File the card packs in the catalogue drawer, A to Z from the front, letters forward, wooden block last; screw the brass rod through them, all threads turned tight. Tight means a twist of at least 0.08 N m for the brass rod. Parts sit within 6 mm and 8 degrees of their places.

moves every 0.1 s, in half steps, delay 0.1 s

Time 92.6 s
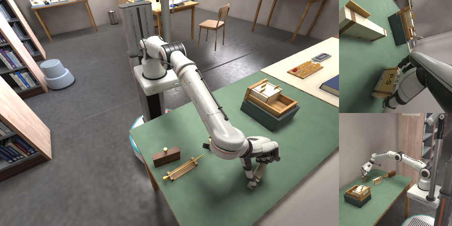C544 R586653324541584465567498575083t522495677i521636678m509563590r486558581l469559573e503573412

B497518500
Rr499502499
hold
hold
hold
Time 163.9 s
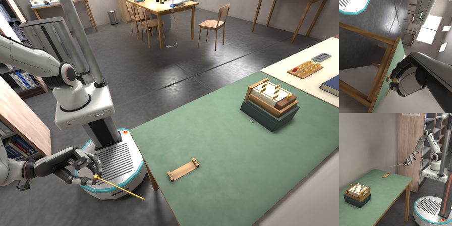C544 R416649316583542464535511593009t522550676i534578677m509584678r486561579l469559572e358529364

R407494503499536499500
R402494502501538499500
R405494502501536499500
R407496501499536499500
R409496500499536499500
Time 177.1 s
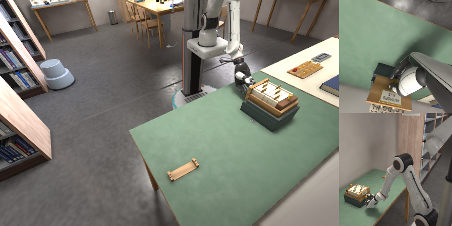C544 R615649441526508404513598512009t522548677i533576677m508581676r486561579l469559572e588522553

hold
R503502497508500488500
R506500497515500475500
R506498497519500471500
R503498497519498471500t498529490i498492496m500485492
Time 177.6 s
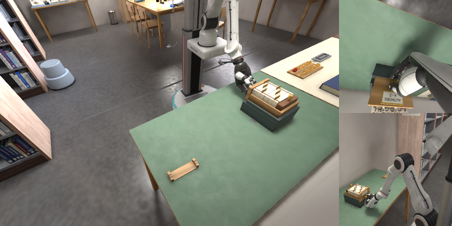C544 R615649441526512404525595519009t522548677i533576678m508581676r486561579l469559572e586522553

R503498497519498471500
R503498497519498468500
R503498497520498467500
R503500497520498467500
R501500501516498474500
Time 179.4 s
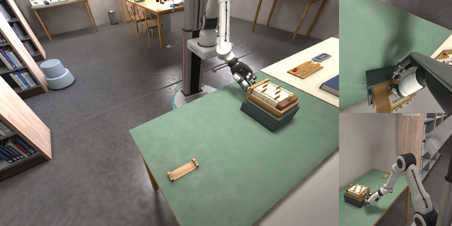C544 R616649442534523409556573539017t522544677i533579677m509585676r486561579l469559572e578524550

Ri500511501m500506501r500498509l501498508
Rt500499501m500502501r500498507l501499506
Rr500500505l500500504
Rt500502500r500500503l500500502
Rr500500503l500500502
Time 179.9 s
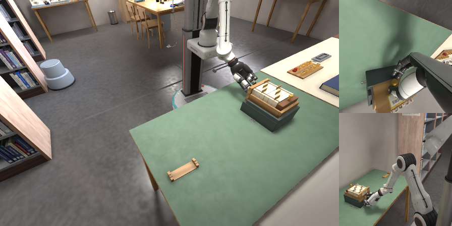C544 R616649442534523409556573539035t521537677i533594678m509594678r486558590l469556582e578524549

hold
Rr500499502l501499502
hold
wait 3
R502500507488492508500
R505500510475486515500
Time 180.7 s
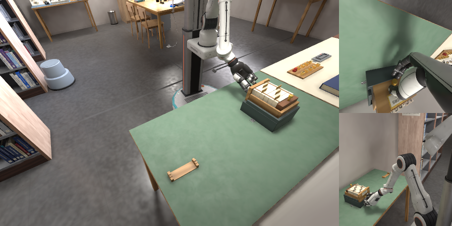C544 R616649441534522409555574538034t521538676i533594678m509594678r486557594l470555585e578524549

R506502511472484518500
R508502512471484519500
R506502511471484519500
R508504512472484518500
R513514515482490511500
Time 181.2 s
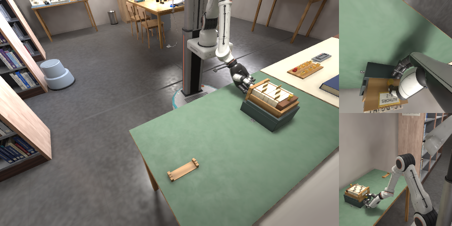C544 R619649444546505411536590524034t521538676i533594678m509594678r486557594l470555585e579525548

R519524518
R509524508
R491518497
R484502494
R484492494
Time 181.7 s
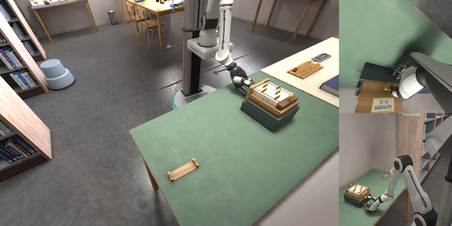C544 R621654446549501413532593519034t517538676i533594678m508593678r486557594l470555585e581528545

R484490491t506501501
R481490488t507500501
R480496487
R480502487t508498501
R483508489t509498501
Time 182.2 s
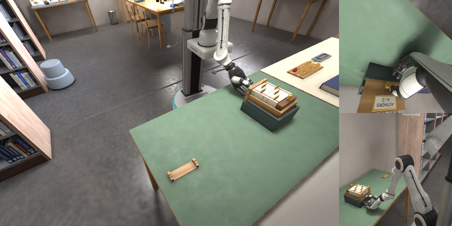C544 R617653444549501413532593519033t516540676i533594678m509594678r486557594l470555585e579528545

R481510488t512499501
R478500485t515501501
R477484484t518503500
R496474496t520506500
R526478516t512508499
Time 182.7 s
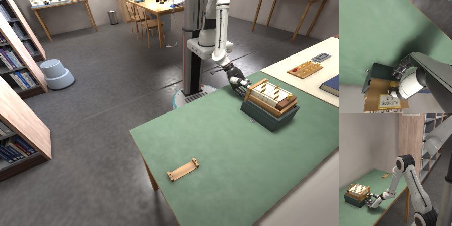C544 R614651442548502412532593519036t529537677i533594678m509594678r486557594l470555585e577527545

R543496527t503505499
R541522527
R517530514t499505499
R494522500t497505499
R484502494t495502500
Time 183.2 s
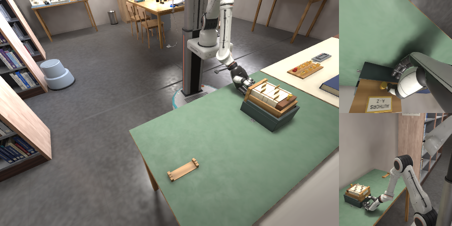C544 R621654446548502412532593519032t530541676i533594678m509594678r486557594l470555585e581528545

R484492494t495501500
R484488494t496499500
R483490492t498496500
R481494491t500494501
R481500488t502494501
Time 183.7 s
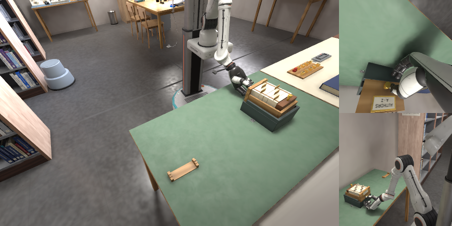C544 R618653444549502413532593520029t519544675i533594678m509594678r486557594l470555585e579528545

R481508488t505494502
R483510489t508496502
R477496487t513498502
R477482484t516500501
R497474497t519502500
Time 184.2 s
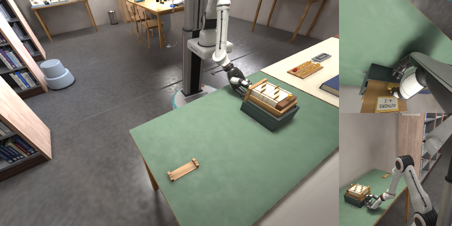C544 R614652442548501412532593519040t519533678i533594678m509594678r486557594l470555585e577528544

R528478517t512506499
R542496528t501504499
R539522525t497504500
R516528512500500500500t494502500
R494518500t494501500
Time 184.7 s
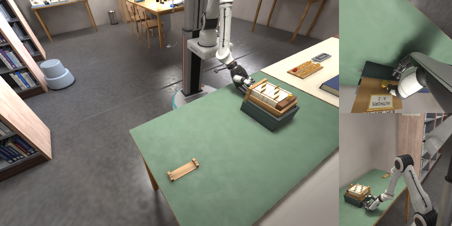C544 R622653446548502412532593520033t527539677i533594678m509594678r486557594l470555585e580527546

R484500494
R486492495t498499500
R487488493
R486490492
R483496489
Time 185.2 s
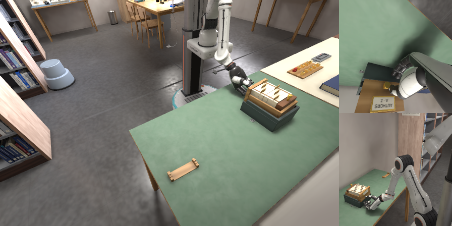C544 R619653445549502413532593520032t520540676i533594678m509594678r486557594l470555585e579528545

R481502491
R481508491t506497500
R483510489t509498501
R478500488t512501501
R480486489t515506500
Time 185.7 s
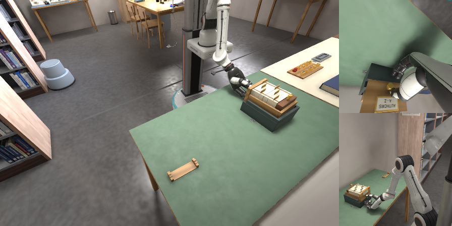C544 R615653442549501413531593519042t513531677i533594678m509594678r486557594l470555585e577529544

R501476501t516509499
R528474517t508509499
R528480517t502506499
Rt499505499
Rt495500500
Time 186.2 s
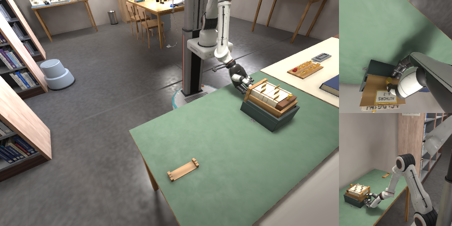C544 R618649444548502412532593520031t529541676i533594678m509594678r486557594l470555585e579525548

Rt494498500
R500500503t494497501
R509514508
R516528512
R506528505
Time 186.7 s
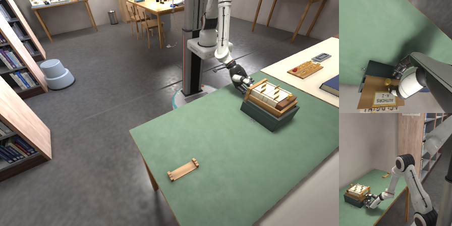C544 R619651445548502413532593520034t521539677i533594678m509594678r486557594l470555585e579526547

R490520496
R484502494
R484492496t503500500
R483490492t505500500
R480492489t507499500
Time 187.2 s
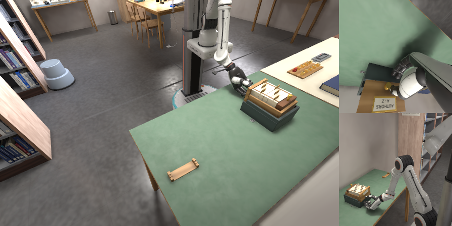C544 R618653444549502413532593520033t515539676i533594678m509594678r486557594l470555585e579528545

R478498488t509499500
R477504490t511500500
R480512492t513504500
R484514494t512508499
R484502494t508511499
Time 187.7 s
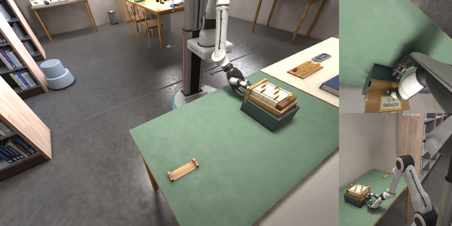C544 R613653441548502412532593519042t524531677i533594678m509594678r486557594l470555585e577529544

R488482495t502510499
R507470507t498505499
R530472520t494499500
R541498527t494497500
R538522527t494498500
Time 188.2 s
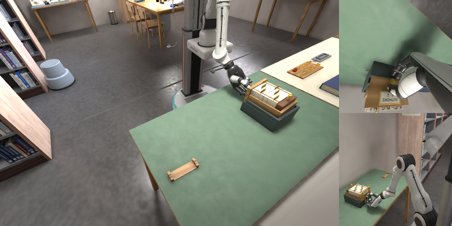C544 R616649442548502412532593520033t525540676i533594678m509594678r486557594l470555585e577527546

R517528514t496500500
R494520500
R484502494t501500500
R486492495
R484490491
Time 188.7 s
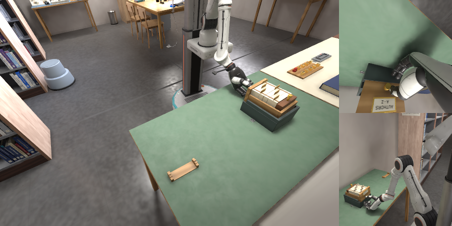C544 R618653444549502413532593520033t517540676i533594678m509594678r486557594l470555585e579528544

R480492489t506499501
R478496488t509499501
R478504488t511500501
R480512489t513503501
R483514492t513507500
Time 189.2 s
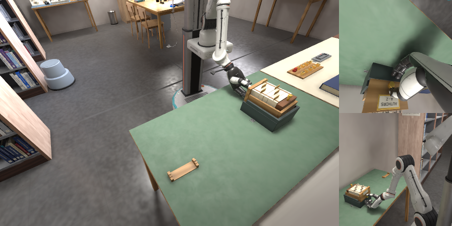C544 R614652442549501413532593519042t517531677i533594678m509594678r486557594l470555585e577528544

R484502494t508511499
R487482493t502511498
R506470505t498504499
R530472520t494499500
R542498528t494497500
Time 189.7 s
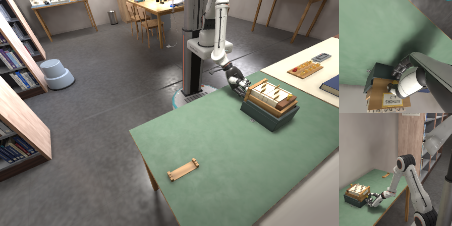C544 R613650441548502413532593520031t527542677i533594678m509594678r486557594l470555585e576528545

R541522527t494498500
R516528512
R494520500
R484502494
R484492494t503501500
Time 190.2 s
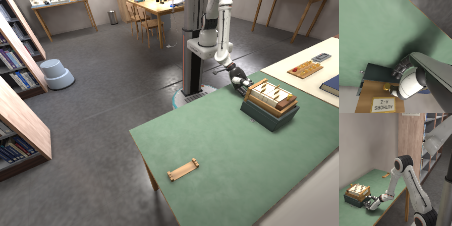C544 R619654444548502412532593520034t518538677i533594678m508593678r486557594l470555585e580529544

R483490492
R480492489t507499500
R478498488t509499501
R478502488t511500501
R480512489t513503500
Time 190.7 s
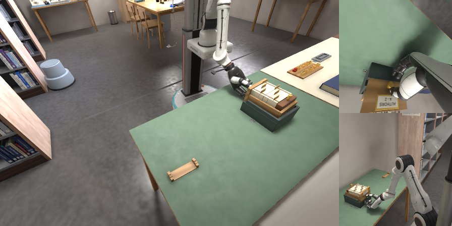C544 R615652442549502413531593519038t514534677i533594678m509594678r486557594l470555585e578528545

R483514492t513507499
R484502494t508511498
R487482493t502510498
R506470505t498505499
R526468519t494499500
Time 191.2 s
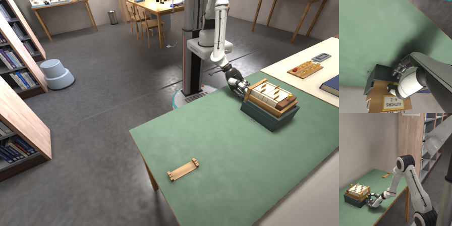C544 R611652440548502412532593520031t528541676i533594678m509594678r486557594l470555585e575529544

R525480517t494497501
R510494507t495497501
hold
R499498501t499500500
R502500504
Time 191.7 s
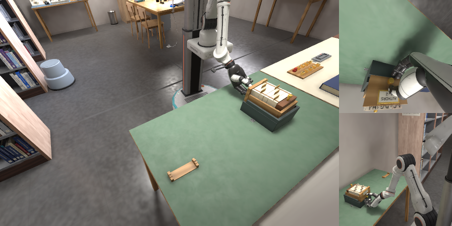C544 R616649442548502412532593520034t521538677i533594678m509594678r486557594l470555585e578526547

R516514512
R528528520
R517530514
R496520502
R484502494
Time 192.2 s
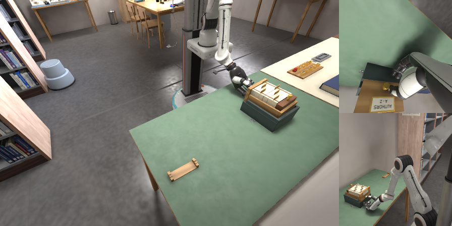C544 R619654445548502412532593520034t520538677i533594678m509594678r486557594l470555585e580528545

R484492494t503500500
R483488492
R480490489t507499501
R478498488t509498501
R478504488t511500501
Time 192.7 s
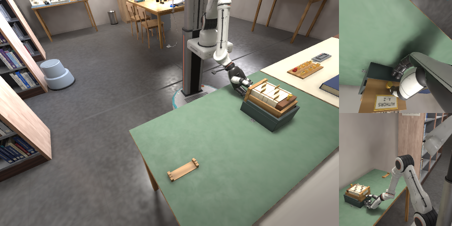C544 R616652443549502413531593520035t515537676i533594678m509594678r486557594l470555585e578528545

R480512489t512503500
R483516492t512508499
R484502494t507510498
R488482495t501510498
R507470507t497504499
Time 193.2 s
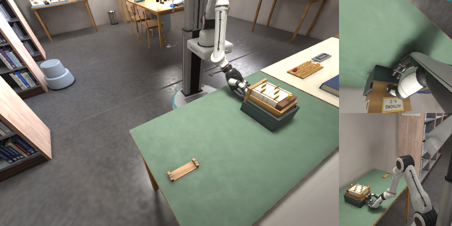C544 R612653440548502412532593520033t528539676i533594678m509594678r486557594l470555585e576530543

R530470520t494499500
R541496527t494497501
R539524525t495498501
R516530512
R494520500
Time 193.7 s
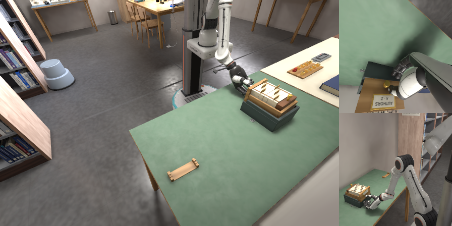C544 R620653445548502412532593520034t521538677i533594678m509594678r486557594l470555585e580527546

R484502494
R484492494t503501500
R483488492
R480490489t507499500
R477496487t508496500
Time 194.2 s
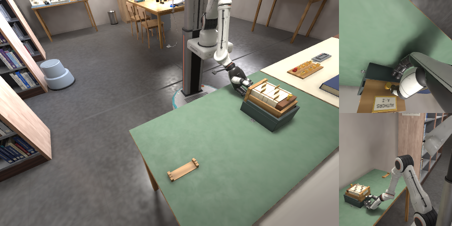C544 R617653444549502413531593520030t515543676i533594678m509594678r486557594l470555585e579528545

R474502487t511494501
R474508487t514493502
R474508487t518493502
R470496483t521495502
R465482481t523496502
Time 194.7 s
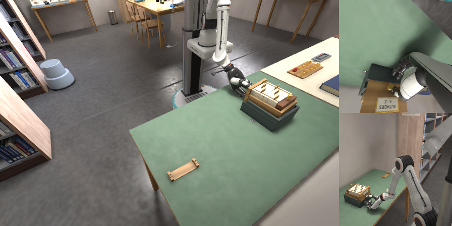C544 R616654443550502414530593520032t508540675i533594678m508593678r486557594l470555585e577529543

R483472492t525496503
R515476511t526501501
R542498525t498503500
R539520525t490503500
R515528514t491503500
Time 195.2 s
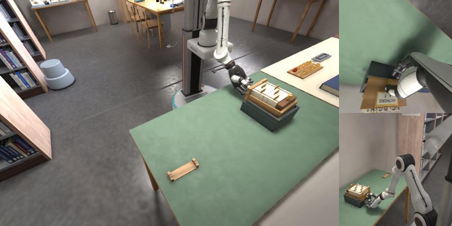C544 R617651443548502412532593520040t531533678i533594678m509594678r486557594l470555585e578526547

R494522503t492508498
R484504494t497507498
R484494494t500508498
R484492494t503507499
R481494491t505505500
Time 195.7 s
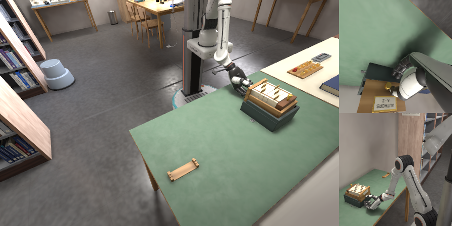C544 R617653443549502413532593520033t515540676i533594678m509594678r486557594l470555585e578528545

R478498491t508503500
R477504490t510502501
R476510488t514500501
R476512488t517500501
R471500484
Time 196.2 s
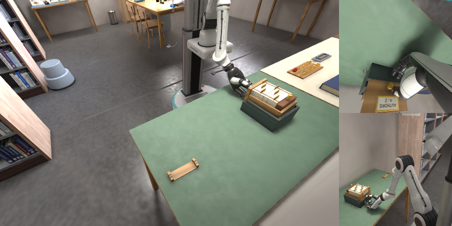C544 R616653442550502413531593519032t508540675i533594678m509594678r486557594l470555585e577529544

R470484483t522502501
R487474493t524501501
R506472508t526500501
R519484515t509501500
R510490507t495499501
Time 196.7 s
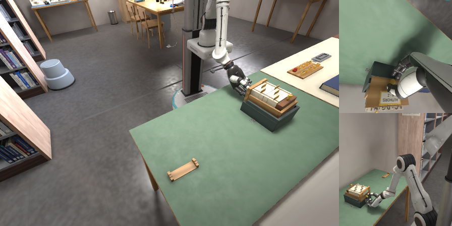C544 R615649442548502412532593520032t531541676i533594678m509594678r486557594l470555585e577526547

Rt491498501
Rt491499500
hold
hold
R494500497500502500500
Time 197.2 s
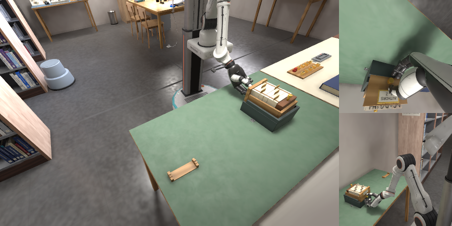C544 R616649442548502412532593520034t522539677i533594678m509594678r486557594l470555585e578526547

R491502495501504501500t500503500i500497500m500498500
R491502495501504501500t500505500i500495500m500495500
R491502497501504501500i500495500
R493500499t499500500i500495500m500495500
Rt500499500i500495500m500495500
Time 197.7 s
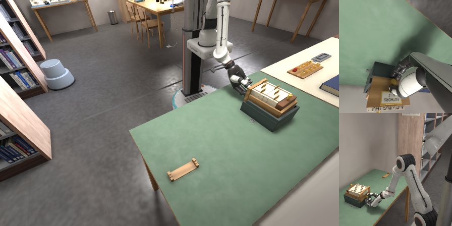C544 R613649441546504411532593520026t521542677i533589678m509589678r486557594l470555585e578526547

Ri500494500m500495500
Ri500494500m500495500
Ri500494500m500495500
Ri500494500m500495500
Ri500494500m500495500
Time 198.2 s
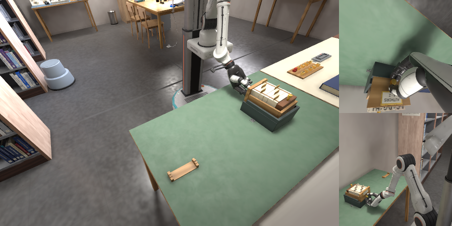C544 R613649441545504411532593520018t521541677i533579678m509581678r486557594l470555585e578526547

Ri500496500m500495500
Rt500502500i500497499m500499500
R500498500t501511498i499494498m500497498r500500498l500500499
Rt502520495i498490496m500493496r500500496l501500496
Rt502526492i497487494m499489494r500500496
R499498501501500496500r500500496l501501496
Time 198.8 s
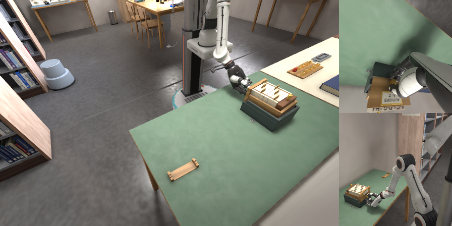C544 R613650441545504411532593520012t521543677i534576679m509578678r486557592l470555583e578526547

R500498503508500486500t502525492i496486495m499488494r500500496l501501496
R500498503516500474500t503522494i497488496m500489496r500500496
R500498503519500468500t503520495m500490496r500501496l500501497
R499498501520500467500t505522494r500501496l500501497
R499498501520498467500t506524493i496489496m499487494r500501496l500501497
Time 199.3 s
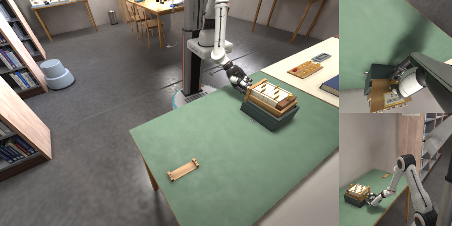C544 R613649441546505411546584529011t519544677i535574678m509578678r486557585l470557577e575528545

R499498501519498468500t508527491i496488495m499486493r499501497l500501497
R500498503511500480500t509528491i496488495m499484492r499501498
Rt510528491r499502498l500501498
Rm498484492l500501499
hold
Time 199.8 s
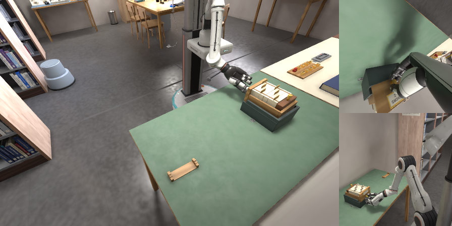C544 R613649441547507412562568539010t517544676i534573678m510578678r486559581l469559573e571531541

R499498501501500499500t511528491r500502499
R500496500507500490500
R501496501509500481500
R499496501512500478500t512528491i496488495
R499496501513500477500
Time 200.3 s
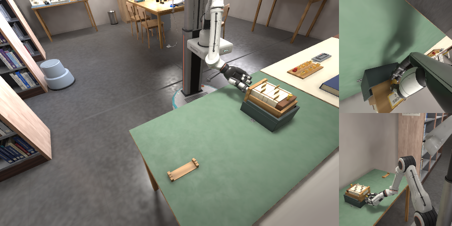C544 R613649441547507412567562541010t516545676i534573678m509579678r486561579l469559572e570533540

R499496501513500477500t515528491
R500496503513500477500
R500496503506500484500t517528491m498482491
R500498503501500493500
hold
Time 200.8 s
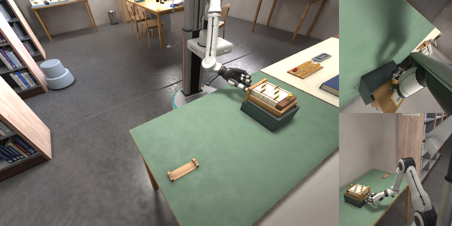C544 R613649441549509413576545547009t515546676i534573678m509580679r486561579l469559572e567537536

hold
Rt501518494i498491496m500486493
Rt493501500i500498499m500496498
R499494501t492494501i500502500m500501500
R499494501t492493501i500503500m500502500
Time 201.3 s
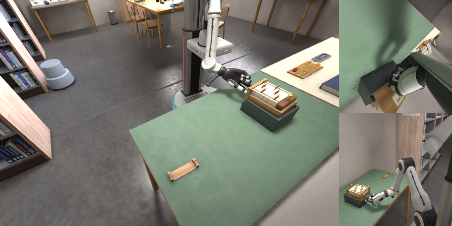C544 R614650441549508413576544548003t533552675i534572677m507580678r486561579l469559572e567538536

Rt493493501i500503500m500502500
Rt497496500i499502500m500502500
Rt498494500i500506500m500506500r500499502l500499502
Rt498490500i500515500m501513499
Rt497493500i501521499m501511499r500497508l501497507
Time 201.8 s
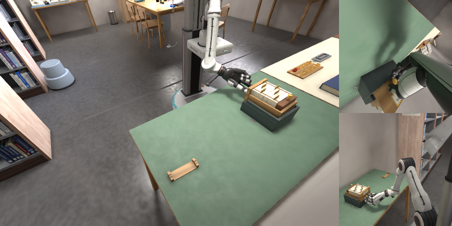C544 R613649441549508413576544547021t524541676i534580678m507586679r486560581l469559573e567538536

Rt498498500i499514500m501505499r500498506l501499504
Rt498502500i499504500m501500500l501498508
Rt499503500r500500503l501499506
Ri500498500l501498504
Rr500500503l501500502
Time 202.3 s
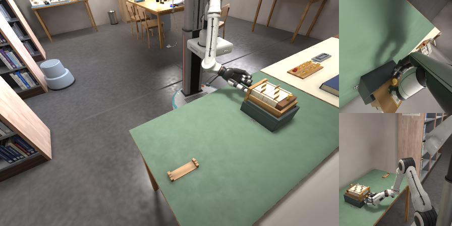C544 R613649441549508413576544547035t522538676i533595678m509594678r486558589l470555583e567538536

Rr500500503
R500498503499500501500r500500503
R500498503492500512500r500500503
R501498501485500522500
R501498501484500526500
R502498504485500527500
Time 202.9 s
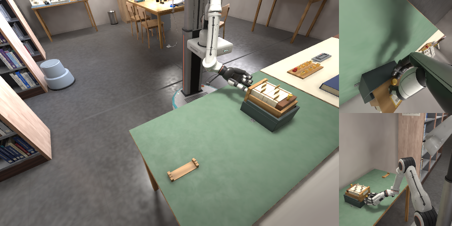C544 R613649441549507413572553545034t521539676i533595678m509594678r486558594l470555584e568536538

R500498503485500527500
R500498503484500529500
R501498501484502526500
R503498503483502528500
R500500503485502527500
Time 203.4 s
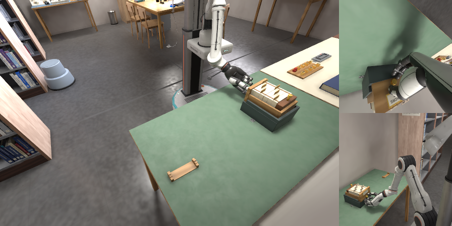C544 R614649441547505412556576534034t521539676i533595678m509594678r486558594l470555584e573530543

R500498503485502527500t500501500i500499500m500497500
R501496501483500528500t500504500i500497500m500495500
R502498504485500525500m500495500
R500498503492502514500t500503500i500497500m500495500
Rt500503500i500497500m500495500
